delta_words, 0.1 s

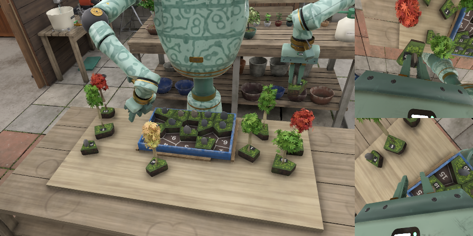R -221 655 866, -38 88 29, 64 3 77, 32. L 362 535 855, 0 100 -1, -95 0 32, 16. Base. Camera 794, -5 62 79, 100 9 0

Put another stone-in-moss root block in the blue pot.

R left 59 down 6 near 1 tipaway 8 cw 10 tipleft 8 L left 27 up 44 near 7 ccw 13 close 16 B500500500
